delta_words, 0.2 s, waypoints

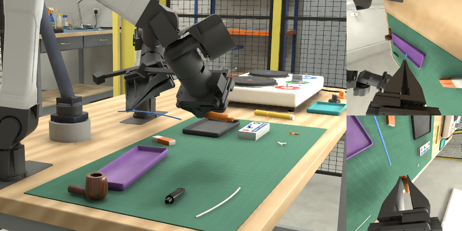R 57 214 1068, 44 68 59, 32 -73 61, 15. L -95 224 1152, -3 54 -84, 38 78 49, 2. Camera 322, 0 21 98, 100 -1 0

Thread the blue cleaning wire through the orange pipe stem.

R right 0 tipaway 0 close 2 L right 3 up 5 near 1 tipaway 1 ccw 2 tipleft 1 close 2
